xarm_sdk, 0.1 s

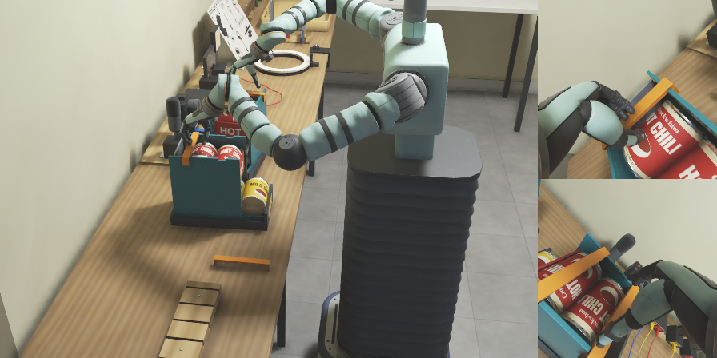R 526 -206 272, 0 0 -100, 100 0 0, 81, tips 13 -10 103, 18 89 104, 3 90 105. L 599 147 248, 2 0 -100, -100 -5 -2, 26, tips 13 -20 104, 18 -58 105, 3 -58 105. Base. Camera 130 1790 1177, 13 -84 -53, -99 -15 -1
right.set_servo_cartesian([526.4, -205.8, 272.2, -180.0, -0.1, 90.0])
right.set_gripper_position(850)
right.move_thumb(12.6, -10.3, 103.3)
right.move_index(17.8, 89.0, 104.3)
right.move_middle(3.4, 89.6, 105.3)
left.set_servo_cartesian([598.6, 146.8, 247.7, -179.1, 0.0, -87.3])
left.set_gripper_position(270)
left.move_thumb(12.8, -20.1, 104.2)
left.move_index(18.0, -58.3, 105.1)
left.move_middle(3.5, -58.3, 105.0)
base.move(0.0, 0.0, 0.0)

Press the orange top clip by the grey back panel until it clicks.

right.set_servo_cartesian([527.3, -205.7, 271.7, -179.9, 0.0, 90.0])
left.set_servo_cartesian([598.6, 147.0, 236.4, -179.7, 0.0, -87.4])
left.set_gripper_position(275)
left.move_thumb(13.0, -20.2, 104.0)
left.move_index(18.1, -58.6, 105.4)
left.move_middle(3.6, -57.9, 105.4)
